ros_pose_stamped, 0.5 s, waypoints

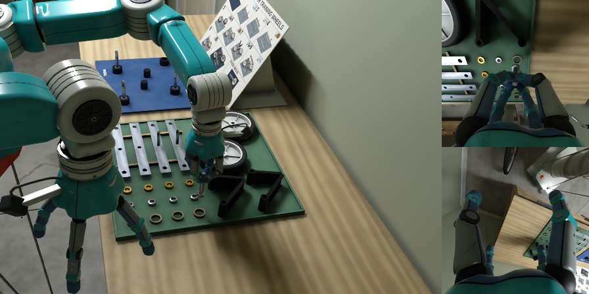R 460 -211 1174, -1 0 -100, -7 100 0, 126, tips 0 -73 123, 72 0 123, 0 72 123, -72 0 123. L 531 180 973, 0 1 -100, 95 -32 0, 5, tips 0 10 123, 10 0 124, 0 -8 123, -8 0 124. Base. Camera 666 -617 1677, -10 79 -61, 98 19 9
right_pose: {position: {x: 0.4604, y: -0.2106, z: 1.1743}, orientation: {x: 0.035, y: -0.999, z: 0.001, w: 0.003}}
right_gripper: {position: 0.1261}
right_thumb: {thumb_x: 0.0000, thumb_y: -0.0726, thumb_z: 0.1232}
right_index: {index_x: 0.0724, index_y: 0.0000, index_z: 0.1233}
right_middle: {middle_x: 0.0000, middle_y: 0.0724, middle_z: 0.1233}
right_ring: {ring_x: -0.0724, ring_y: 0.0000, ring_z: 0.1233}
left_pose: {position: {x: 0.5306, y: 0.1799, z: 0.9730}, orientation: {x: -0.813, y: -0.582, z: -0.003, w: 0.002}}
left_gripper: {position: 0.0046}
left_thumb: {thumb_x: 0.0000, thumb_y: 0.0097, thumb_z: 0.1231}
left_index: {index_x: 0.0104, index_y: 0.0000, index_z: 0.1236}
left_middle: {middle_x: 0.0000, middle_y: -0.0083, middle_z: 0.1226}
left_ring: {ring_x: -0.0076, ring_y: 0.0000, ring_z: 0.1236}
base: {forward: 0.0000, left: 0.0000, turn_left: 0.000}

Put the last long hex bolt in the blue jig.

right_pose: {position: {x: 0.4602, y: -0.2105, z: 1.1744}, orientation: {x: 0.035, y: -0.999, z: 0.001, w: 0.003}}
left_pose: {position: {x: 0.4945, y: 0.2671, z: 1.0152}, orientation: {x: -0.813, y: -0.582, z: -0.002, w: 0.002}}
left_gripper: {position: 0.0000}
left_thumb: {thumb_x: 0.0000, thumb_y: 0.0002, thumb_z: 0.1180}
left_index: {index_x: -0.0048, index_y: 0.0000, index_z: 0.1155}
left_middle: {middle_x: 0.0000, middle_y: 0.0032, middle_z: 0.1157}
left_ring: {ring_x: 0.0069, ring_y: 0.0000, ring_z: 0.1154}
